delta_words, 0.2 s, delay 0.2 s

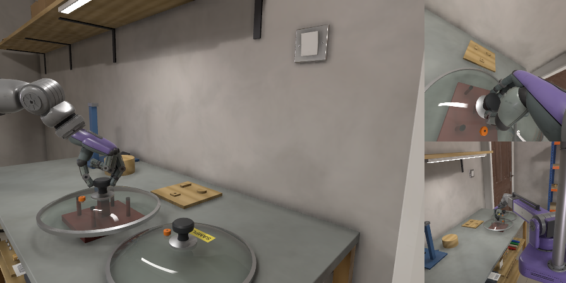R -263 202 639, 0 100 0, 93 0 37, 34, tips 14 20 122, 24 70 123, 6 70 123, -8 29 68, -17 30 59. Base. Camera 309, 0 15 99, 100 -2 0

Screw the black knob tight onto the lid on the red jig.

R down 1 cw 41 close 15t503517496i499490498m500491497r500499496l500501499 B500500500
